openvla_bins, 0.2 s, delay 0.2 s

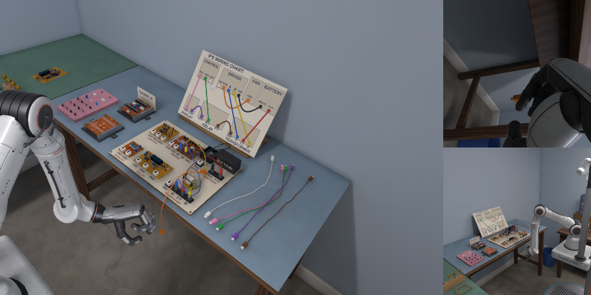R -280 337 1168, 49 83 26, 74 -55 39, 9, tips 24 45 155, 25 88 157, 9 62 105, -14 57 94, -31 55 84. Base. Camera 1719, 11 -74 -66

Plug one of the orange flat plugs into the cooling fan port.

135 125 130 111 129 107 16 128 128 128 128 128 128 128 128 128 128 128 128 128 128 128 128 128 128
